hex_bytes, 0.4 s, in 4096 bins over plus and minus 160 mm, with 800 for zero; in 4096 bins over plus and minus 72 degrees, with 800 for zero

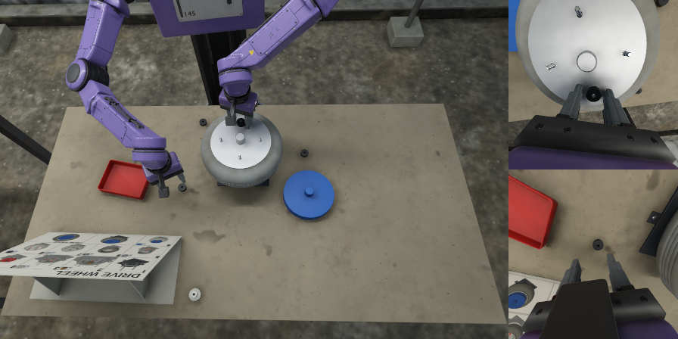R -276 870 363, 0 100 0, 90 0 44, 50. L -66 789 524, 0 100 0, -94 0 35, 41. Base. Camera 957, -3 91 42, 100 3 0

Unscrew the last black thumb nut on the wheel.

7556EF4908028009CC7807F68058038007FD411FE7800800800
